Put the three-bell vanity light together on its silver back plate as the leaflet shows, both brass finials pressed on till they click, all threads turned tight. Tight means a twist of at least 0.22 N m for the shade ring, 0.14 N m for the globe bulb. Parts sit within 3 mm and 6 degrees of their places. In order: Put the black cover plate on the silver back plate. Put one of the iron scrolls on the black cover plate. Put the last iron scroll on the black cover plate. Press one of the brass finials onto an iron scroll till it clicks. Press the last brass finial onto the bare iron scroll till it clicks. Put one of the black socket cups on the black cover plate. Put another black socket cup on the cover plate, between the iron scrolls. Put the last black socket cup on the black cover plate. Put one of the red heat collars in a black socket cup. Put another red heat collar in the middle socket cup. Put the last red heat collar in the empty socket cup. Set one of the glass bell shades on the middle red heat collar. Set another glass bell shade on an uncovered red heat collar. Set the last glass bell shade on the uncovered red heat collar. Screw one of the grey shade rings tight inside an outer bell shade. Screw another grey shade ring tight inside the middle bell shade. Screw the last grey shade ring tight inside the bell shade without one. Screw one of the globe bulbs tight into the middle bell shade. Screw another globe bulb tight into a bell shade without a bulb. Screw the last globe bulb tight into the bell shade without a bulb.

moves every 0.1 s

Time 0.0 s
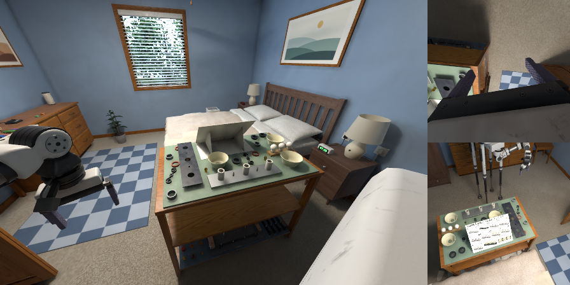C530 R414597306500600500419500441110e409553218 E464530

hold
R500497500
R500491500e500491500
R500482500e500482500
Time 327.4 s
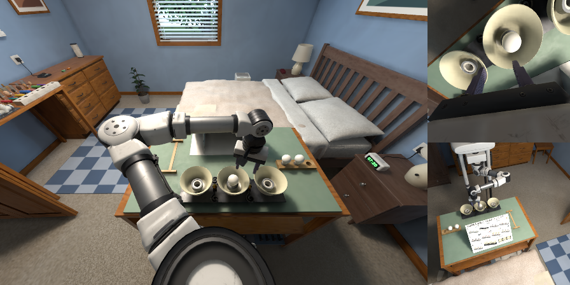C545 R535622330500600500403500524058e444562311 E500545

R559495523500448500500
R557498522500447500500
R554499521500447499500
R552499520501447499500
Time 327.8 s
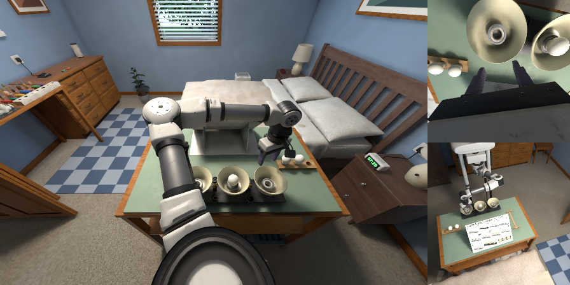C545 R558621339500600499412500452058e467556323 E500545

R550500520501446500500
R550501520501446500500
R551502521500447500500
R551503521500447499500
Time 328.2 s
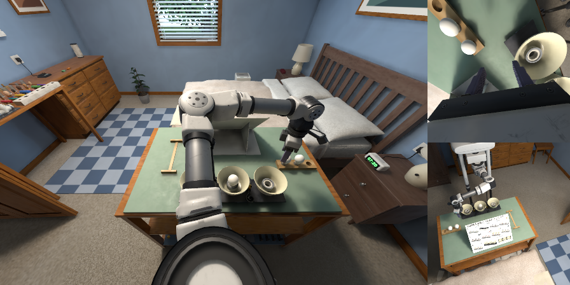C545 R578622348499600499468499405058e489554328 E500545

R553506522501446500500
R555508522501446500500
R556514523501449500500
R555520523501452500500
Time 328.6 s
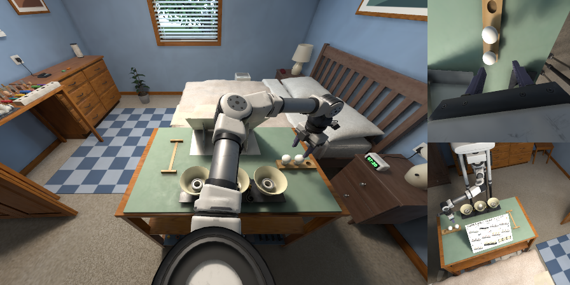C545 R598624356499600499533500405058e513556329 E500545

R544526518501462500500
R528529512501474500500
R512522507501486499500
R503512503
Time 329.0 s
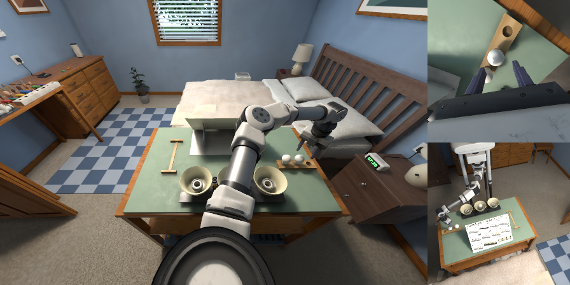C545 R611634362500600500568500427058e529564327 E500545

hold
hold
R499505504500500500500
R499511507
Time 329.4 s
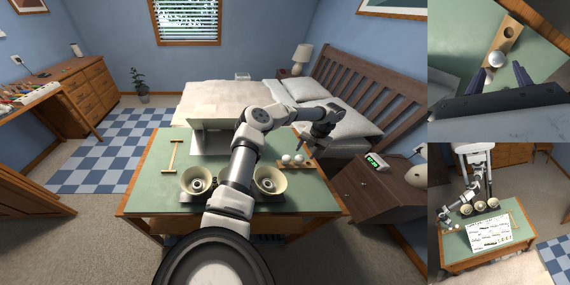C545 R611636363500600500568500427058e529564327 E500545

R500519506
R500523502
R500525500
R500524500
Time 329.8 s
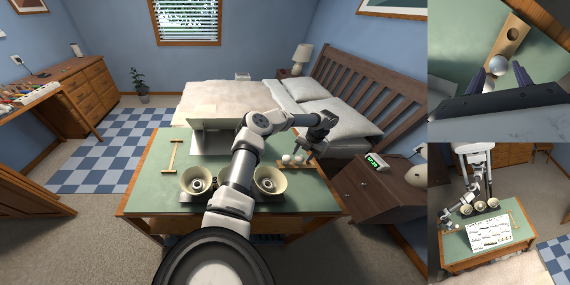C545 R610645363500600500568500427058e530569328 E500545

R500517500
R500510500
hold
R500501500
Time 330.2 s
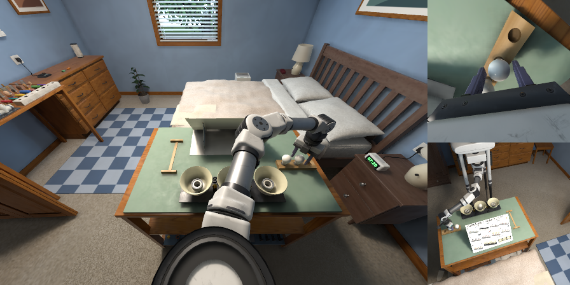C545 R611649363500600500568500427058e530572328 E500545

hold
hold
R500500500500500500493
hold
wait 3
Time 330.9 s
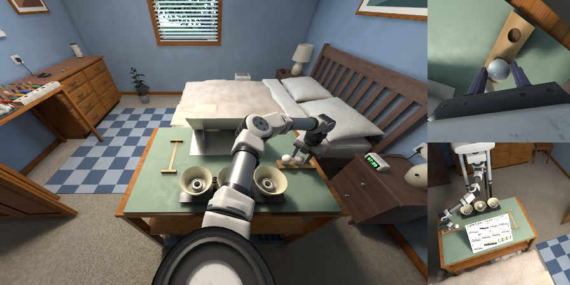C545 R611649363500600500568500427051e530572328 E500545

R500500500500500500493
hold
R500500500500500500493
hold
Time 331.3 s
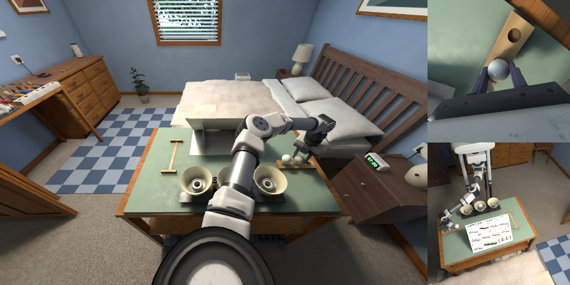C545 R611649363500600500568500427043e530572328 E500545

hold
R500490500500499500500
R500473500500498500493
R497455498500491500504
R493444494500480500500
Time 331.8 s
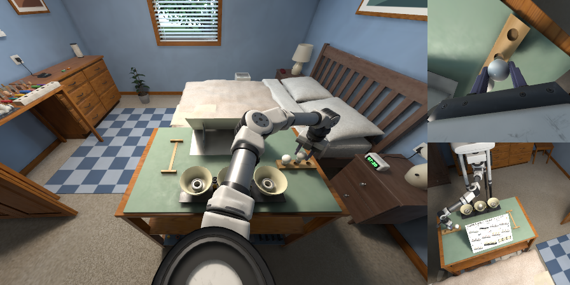C545 R610639363500600500572500430043e529567328 E500545

R484443489500469501500
R474448481499462501500
R463459473499457500500e455463500
R455472467499454500500e444479503
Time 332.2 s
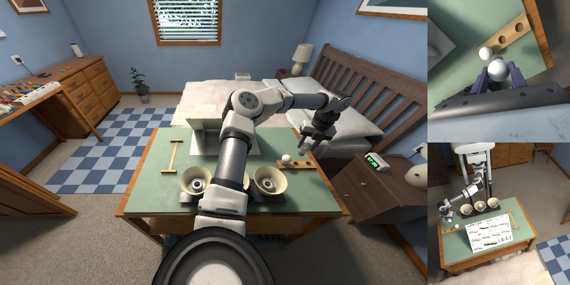C545 R601619356500600500596500473043e516551327 E500545

R450484463499453501500e441495504
R448493462499452501500e440502502
R448499462499452501500e443500498
R448503462499453500500e445503495
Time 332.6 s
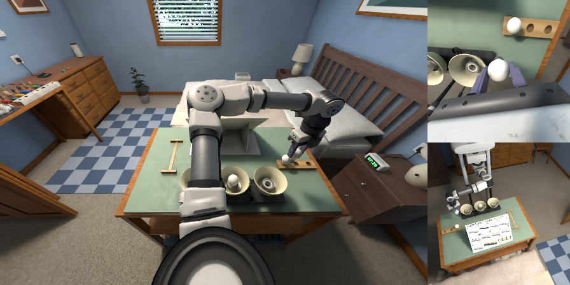C545 R581614341500600501592500539043e492549327 E500545

R449510462499457500500e448501491
R452519464499461500500
R461524471499469501500
R475528482499479500500
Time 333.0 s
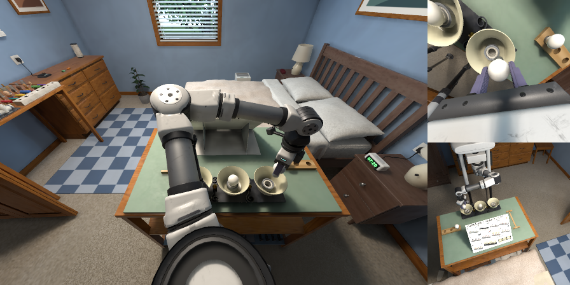C545 R562621326500600501558499581043e473548323 E500545

R489523491499488500500
R497513497
hold
R500500500
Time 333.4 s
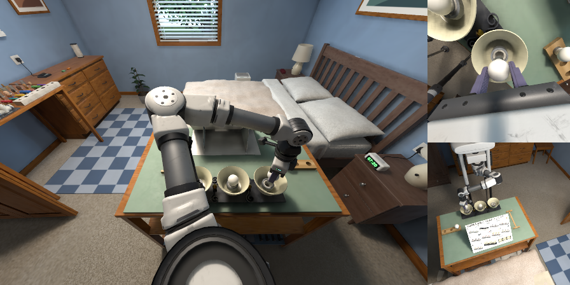C545 R559627324500600500549500587043e471549322 E500545

hold
R500501501
R499502503
R499504503
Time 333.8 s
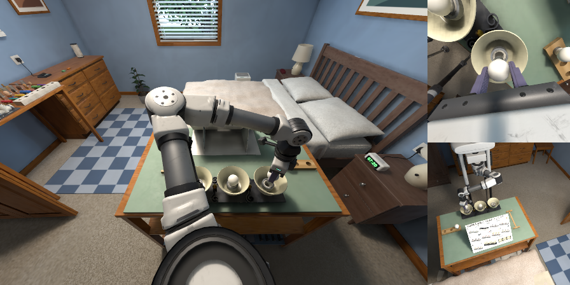C545 R559627324500600500550500587043e471549322 E500545

R499505502
R500505500
R500506500
R500506500
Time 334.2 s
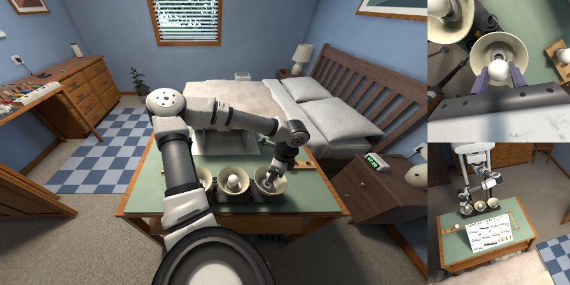C545 R559629325500600500550500587043e471550323 E500545

R500506500
R500505500
R500506500
R500506500
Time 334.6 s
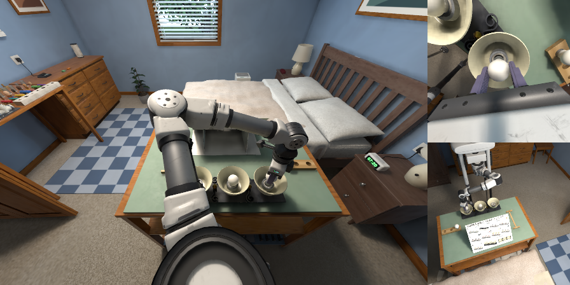C545 R559632325500600500550500587043e471552323 E500545

R500506500
R500505500
R500506500
R500505500
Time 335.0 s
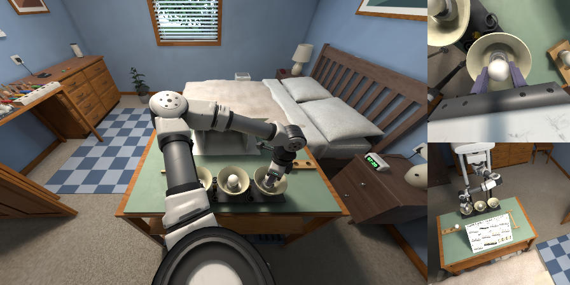C545 R559634325500600500550500587043e472553324 E500545

hold
R500500500
hold
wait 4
R500500500500523500500
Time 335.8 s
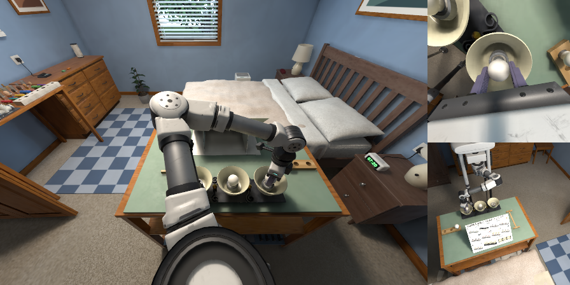C545 R559634325500600500551500586043e472553324 E500545

R500501500500547500500
R500501500499560500500
R500501500499561500500
R500501500500561500500
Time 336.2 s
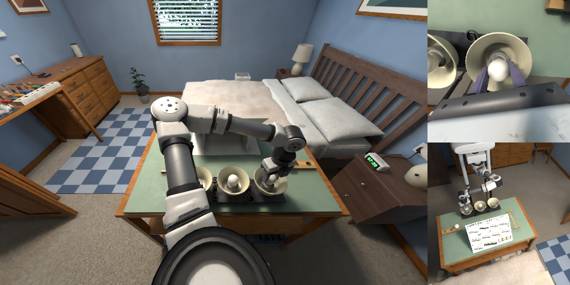C545 R559634325500600500598500521043e471557325 E500545

R499501500500561500500
R499501500500561500500
R499501500500561500500
R499501500500561500500
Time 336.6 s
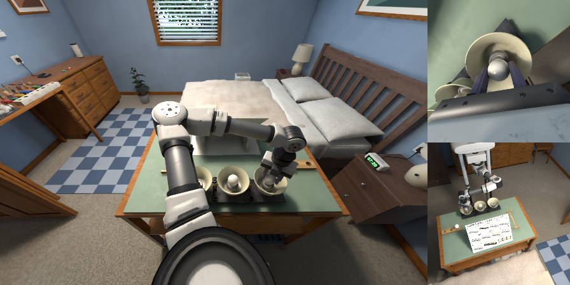C545 R559634325500600500580500440043e471560326 E500545

R499501500500561500500
R499501500500561499500
R499501500500561499500
R499501500500561500500
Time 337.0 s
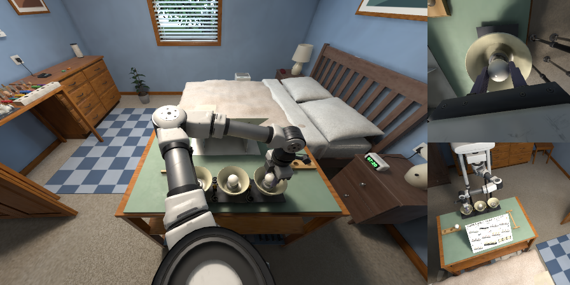C545 R559635325500600500507500400043e470564326 E500545

R499501500500561500500e498510501
R499501500500561500500
R498501500500561500500
R498501501500561500500
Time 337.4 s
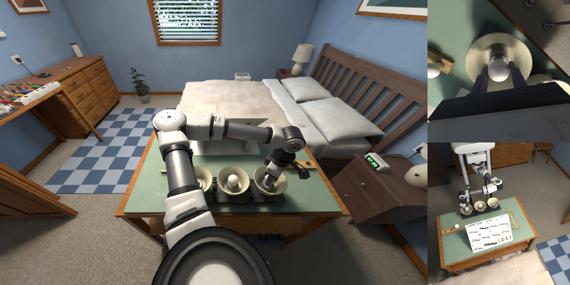C545 R559635324501600500429500430043e469567326 E500545

R499501501500561500500
R499501501501561500500
R499501501501561500500
R499501501500561500500
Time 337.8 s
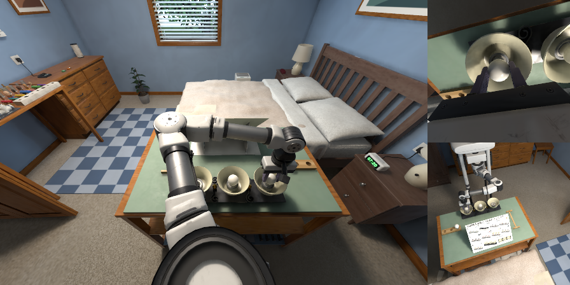C545 R559635325500600500400500508043e469569327 E500545

R499501501500561500500
R499501501500561499500
R499501501500561499500
R499501501500561499500
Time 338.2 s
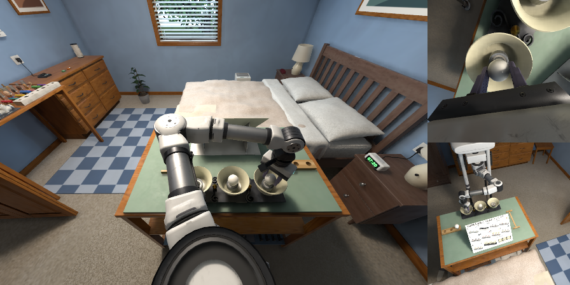C545 R559635325500600500441500581043e469571327 E500545

R499501501500557500500
R499501501500537500500
R499501501500515500500
hold
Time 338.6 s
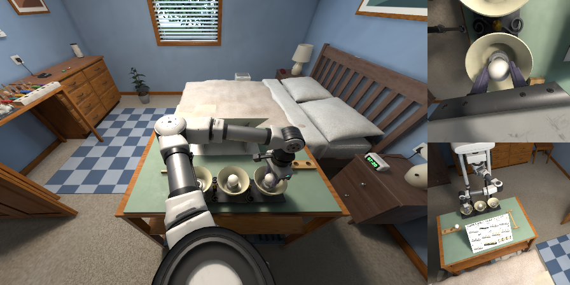C545 R559635325500600500481500598043e469572327 E500545

hold
R500500500500500500500
hold
hold
hold
R500500500500500500510
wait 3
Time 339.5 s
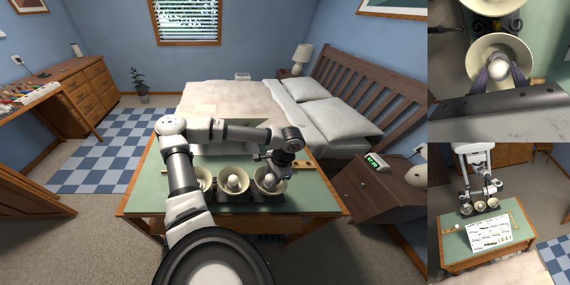C545 R559635325500600500481500598053e469572327 E500545

R500500500500498500500
R500500500500481500500
R500501501500459500500
R499501500500445500500
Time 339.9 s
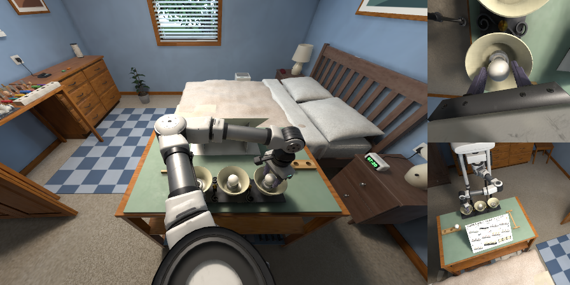C545 R559635325500600500456500590053e469571327 E500545

R499500500500441500500
R500500500500441500500
R501500500499441500500
R501500500499441500500
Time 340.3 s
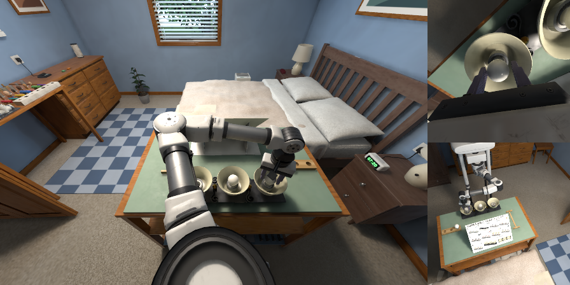C545 R559635325500600500404500528053e469569326 E500545

R500500500500440500500e502498500
R500500500500440501500
R500500500500441500500
R500500500500441500500
